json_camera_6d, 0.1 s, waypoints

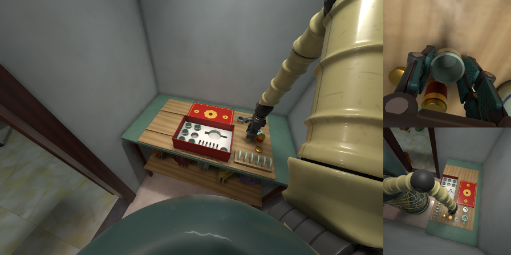R 403 43 873, 0 69 72, 30 -69 66, 47. Base. Head -14 47. Camera 732, 0 -69 -73
{"arm": {"position": [0.403, 0.043, 0.873], "rotation": [-0.953, -0.219, 0.210, 0.303, -0.690, 0.658], "gripper": 0.047}, "base": [0.000, 0.000, 0.000], "head": [-0.249, 0.813]}

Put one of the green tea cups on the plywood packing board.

{"arm": {"position": [0.403, 0.046, 0.877], "rotation": [-0.953, -0.218, 0.211, 0.303, -0.692, 0.656], "gripper": 0.042}, "base": [0.000, 0.000, 0.000], "head": [-0.246, 0.813]}
